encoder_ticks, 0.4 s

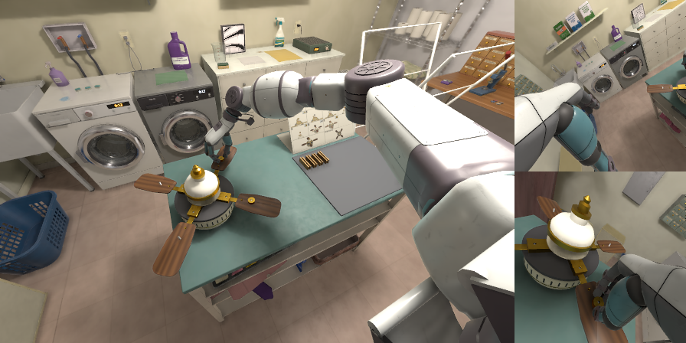R joints 102 36 -107 69 132 -56 -76, 791 -160 122, 0 -2 -100, -2 100 -2, 14, tips 20 41 152, 33 77 154, 9 73 154. L joints 13 84 46 125 90 -98 31, 455 477 558, 0 0 -100, -100 0 0, 119, tips 21 14 152, 30 -130 154, 6 -130 154. Torso joints 529. Base. Head -25 46. Camera 150 -35 685, 63 -29 -72, -42 -91 0
3211,2458,827,2830,3546,1405,1187,14,20,41,152,33,77,154,9,73,154,2200,3000,2569,3469,3067,935,2396,119,21,14,152,30,-130,154,6,-130,154,529,0,0,2048,1763,2572

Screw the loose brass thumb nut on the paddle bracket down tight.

3341,2499,629,3015,3406,1744,1702,0,25,63,145,31,66,151,8,63,149,2202,3000,2571,3468,3068,933,2395,119,21,14,152,30,-130,154,6,-130,154,528,0,0,2048,1764,2572
